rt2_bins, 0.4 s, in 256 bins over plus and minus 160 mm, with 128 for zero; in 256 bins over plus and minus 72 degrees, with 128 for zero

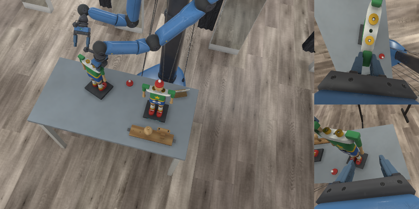R 422 -435 304, 68 24 -69, 33 -94 0, 72. L 523 -215 340, -3 -19 -98, -99 13 0, 25. Base. Camera 1176 459 1637, -42 -17 -89, -47 88 5

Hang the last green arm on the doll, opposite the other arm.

0 128 128 128 128 128 128 59 128 128 120 128 128 128 255 128 128 128
